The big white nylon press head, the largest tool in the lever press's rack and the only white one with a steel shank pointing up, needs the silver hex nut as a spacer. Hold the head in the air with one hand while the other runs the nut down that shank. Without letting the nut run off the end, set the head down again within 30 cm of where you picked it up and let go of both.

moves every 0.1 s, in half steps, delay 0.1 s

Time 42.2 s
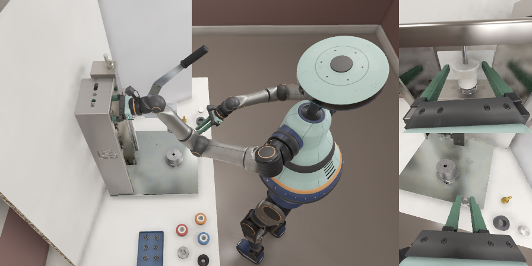C554 R503852508432569477475508596020e609821546 L405744449401509491491494599080e505798448

R562448567485476499500
R562444567484474497500
R559442563485472495500
R559440563487470494500
R560440562490470492500
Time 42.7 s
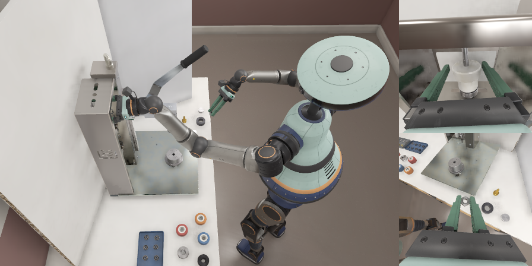C554 R520837526442567453453520586020e624812562 L403744449401509491491494599080e504797447

R558436561490468491500 L499500502
R558432561489466490500
R558430561489466490500
R560432562490466491500
R560430562490466491500
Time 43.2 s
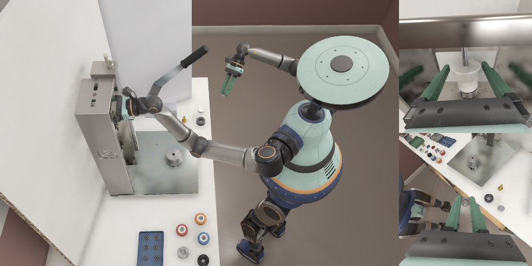C554 R536820543466566433432532566020e625801569 L403744449401509491491494599080e504797447

R557436556490468491500
R535460535496480494500
R511488512
hold
hold
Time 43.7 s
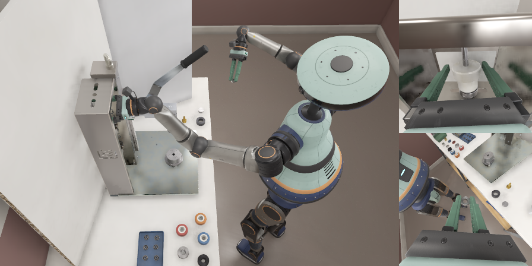C554 R545809552482564425422538551020e620791570 L403744449401509491491494599080e504797447

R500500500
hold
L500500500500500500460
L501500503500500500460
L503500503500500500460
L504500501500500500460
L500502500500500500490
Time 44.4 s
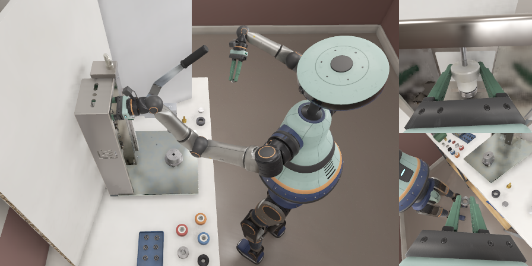C554 R545809552482564425423538551020e620791570 L403744449401509491491494599062e504797447

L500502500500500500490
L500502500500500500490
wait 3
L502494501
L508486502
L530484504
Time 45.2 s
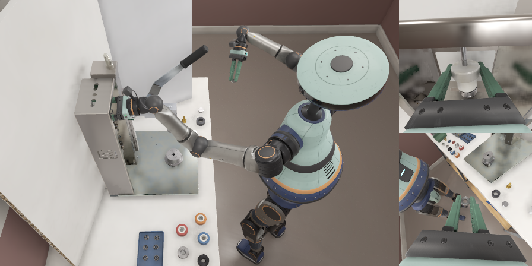C554 R545809552482564425423538551020e620791570 L404744449401509491491494599061e505797447

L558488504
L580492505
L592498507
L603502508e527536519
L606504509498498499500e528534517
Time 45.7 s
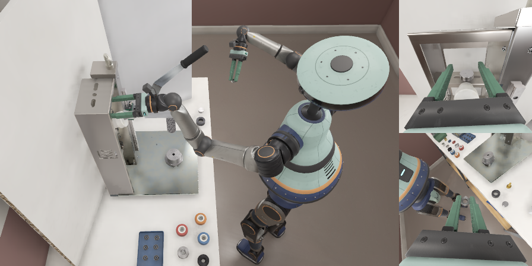C554 R545809552482564425423538551020e620791570 L423742451401508492491494599060e509802452

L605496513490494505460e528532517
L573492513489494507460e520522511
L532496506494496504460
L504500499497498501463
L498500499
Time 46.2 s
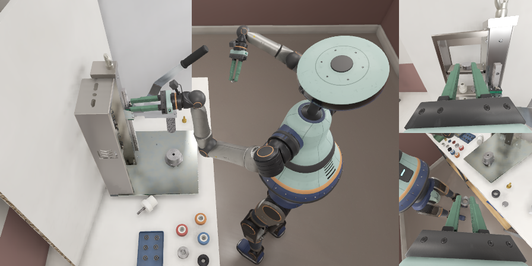C554 R545809552482564425423538551020e620791570 L442741454401504488488499599023e514809455

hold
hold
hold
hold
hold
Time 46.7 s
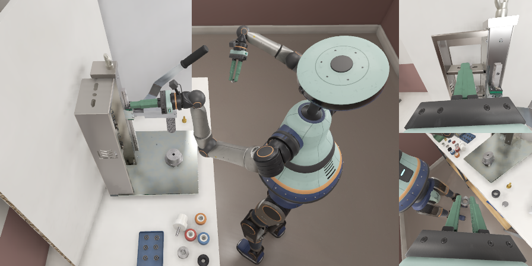C554 R545809552482564425423538551020e620791570 L442741454401504488488499599000e514809455

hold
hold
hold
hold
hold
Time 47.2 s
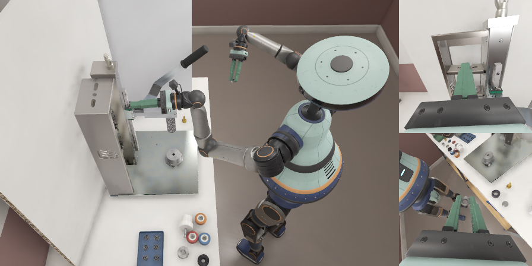C554 R545809552482564425423538551020e620791570 L442741454401504488488499599000e514809455

hold
L504524461507490492540
L509548421514480482540
L511556407517478480540
L513558408518478478540
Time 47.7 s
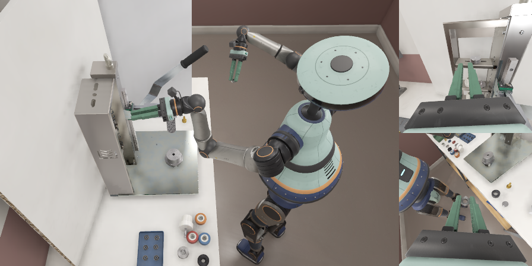C554 R545809552482564425423538551020e620791570 L443748443403513479478493597016e515810454

L513560409518478478540
L514562412518476478540e493506483
L513566420518478478540e501506496
L515572427519480479533e512504514
L517578434519480479500e514506515
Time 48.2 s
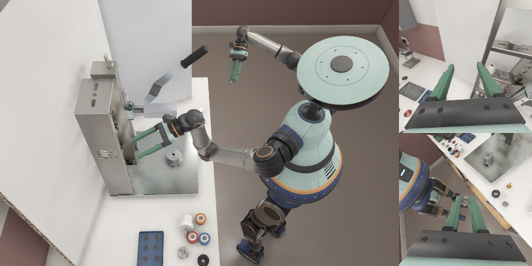C554 R545809552482564425423538551020e620791570 L447765419413536465457483589061e515812452

L518582437520480477500e515502519
L517586440522482478500e512502514
L518588445522482478500e508504507
L519590447522482478500e510498514
L520590452521482480500e507498511
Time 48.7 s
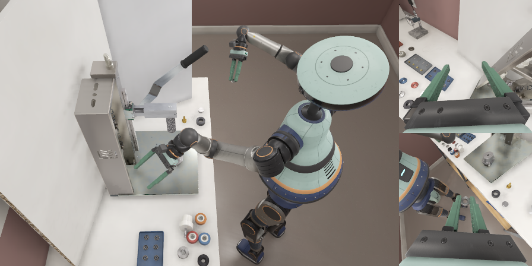C554 R545809552482564425423538551020e620791570 L452787405428558462441477577080e518814456

L524592457521482480500
L529590461522482478500
L535588463522482478500e499490508
L540588469522482478500e501490511
L545584479520484477500e503498503
